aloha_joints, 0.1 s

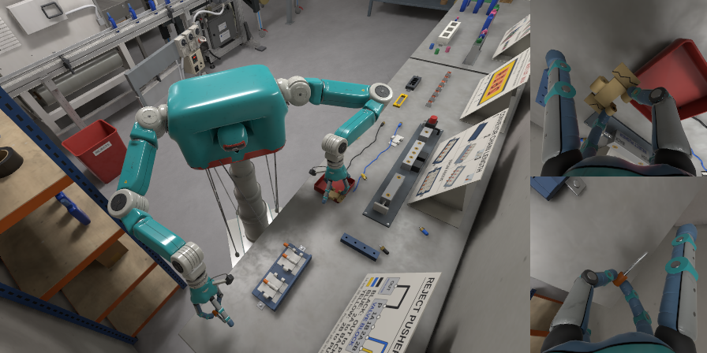R joints 64 34 -58 70 -126 66 -82, 649 -183 96, 47 8 -88, 57 -79 23, 9, tips 0 -11 123, 90 0 114, 0 11 123, -88 0 115. L joints 20 78 -35 140 -121 83 -83, 317 350 88, 22 4 -97, -80 -56 -21, 36, tips 0 25 123, 87 0 116, 0 -25 123, -89 0 114. Torso joints 543. Camera 926 14 995, -64 7 -76, 22 97 -11
[0.346, 1.368, -0.616, 2.437, -2.119, 1.455, -1.457, 0.29, 0.000, 0.025, 0.123, 0.087, 0.000, 0.116, 0.000, -0.025, 0.123, -0.089, 0.000, 0.114, 1.120, 0.598, -1.014, 1.218, -2.204, 1.152, -1.428, 0.07, 0.000, -0.011, 0.123, 0.090, 0.000, 0.114, 0.000, 0.011, 0.123, -0.088, 0.000, 0.115, 0.543]

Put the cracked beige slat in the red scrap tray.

[0.241, 1.501, -0.578, 2.465, -1.978, 1.375, -1.514, 0.17, 0.000, 0.021, 0.122, 0.090, 0.000, 0.113, 0.000, -0.020, 0.122, -0.086, 0.000, 0.116, 1.120, 0.597, -1.015, 1.217, -2.204, 1.153, -1.428, 0.00, 0.000, -0.008, 0.121, 0.090, 0.000, 0.114, 0.000, 0.006, 0.121, -0.091, 0.000, 0.112, 0.543]
